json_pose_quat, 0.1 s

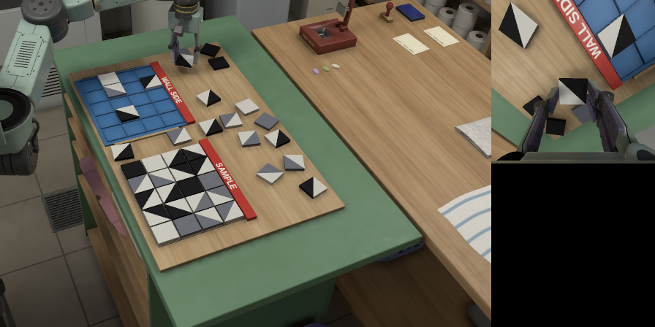R 756 314 68, 0 1 -100, -79 62 0, 47. Base. Camera 192 -1008 1081, 37 61 -70, 89 -45 8
{"arm": {"position": [0.756, 0.314, 0.068], "rotation": [0.003, -0.439, 0.899, 0.002], "gripper": 0.047}, "base": [0.000, 0.000, 0.000]}

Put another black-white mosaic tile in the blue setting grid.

{"arm": {"position": [0.731, 0.320, 0.071], "rotation": [0.000, -0.505, 0.863, -0.001], "gripper": 0.042}}
